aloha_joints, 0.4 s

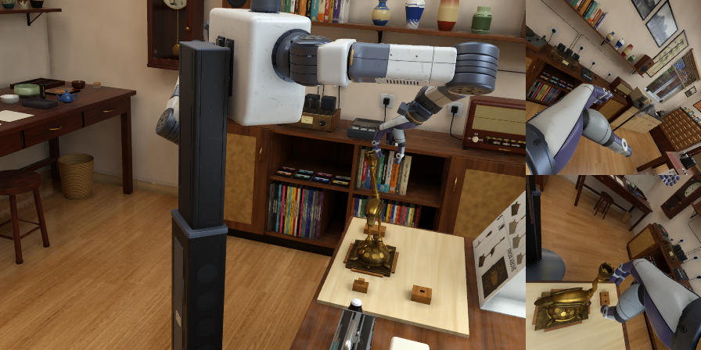R joints 96 49 -116 112 120 -45 -61, 421 -115 332, 0 0 -100, -25 97 0, 50, tips 15 14 124, 23 79 126, 6 80 125, -10 40 66, -21 39 60. L joints -29 12 86 131 102 -68 43, 264 492 533, 79 -59 -14, -60 -80 -4, 96, tips 15 12 123, 21 -106 124, 4 -106 125, -13 -107 122, -28 -104 102. Torso joints 885. Base. Camera -566 -1277 782, 42 84 -34, 90 -43 6
[-0.510, 0.216, 1.499, 2.279, 1.785, -1.182, 0.751, 1.00, 0.015, 0.012, 0.123, 0.021, -0.106, 0.124, 0.004, -0.106, 0.125, -0.013, -0.107, 0.122, -0.028, -0.104, 0.102, 1.681, 0.847, -2.020, 1.948, 2.100, -0.789, -1.070, 0.52, 0.015, 0.014, 0.124, 0.023, 0.079, 0.126, 0.006, 0.080, 0.125, -0.010, 0.040, 0.066, -0.021, 0.039, 0.060, 0.885, 0.000, 0.000, 0.000]

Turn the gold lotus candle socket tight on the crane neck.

[-0.514, 0.212, 1.496, 2.277, 1.789, -1.177, 0.745, 1.00, 0.015, 0.012, 0.123, 0.021, -0.106, 0.124, 0.004, -0.106, 0.125, -0.013, -0.107, 0.122, -0.028, -0.104, 0.102, 1.591, 0.615, -1.899, 1.691, 2.215, -1.338, -1.796, 0.52, 0.015, 0.014, 0.124, 0.024, 0.079, 0.126, 0.006, 0.080, 0.125, -0.010, 0.040, 0.066, -0.021, 0.039, 0.060, 0.886, 0.000, 0.000, 0.000]
